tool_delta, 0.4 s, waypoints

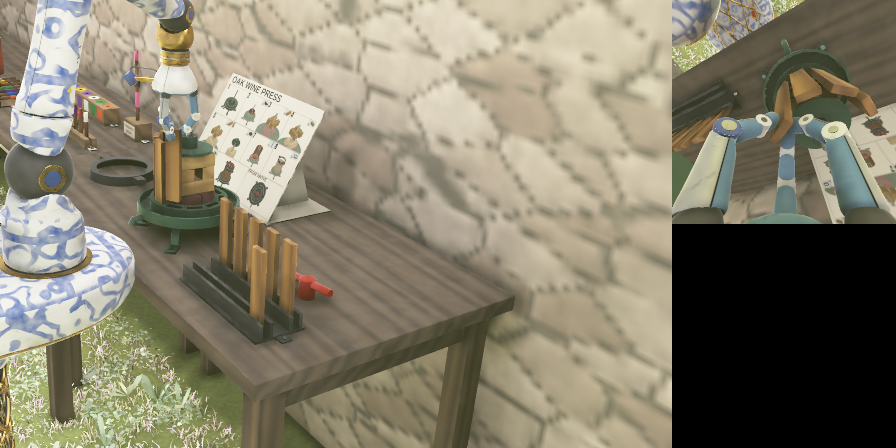R -305 514 1662, -1 100 0, 30 1 95, 6, tips 0 -14 145, 5 8 142, -5 8 142. Base. Camera 764, 3 39 92, 100 -8 0

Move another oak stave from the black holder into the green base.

R498501510500500500522t500530480i473480473m526480473 B500500500
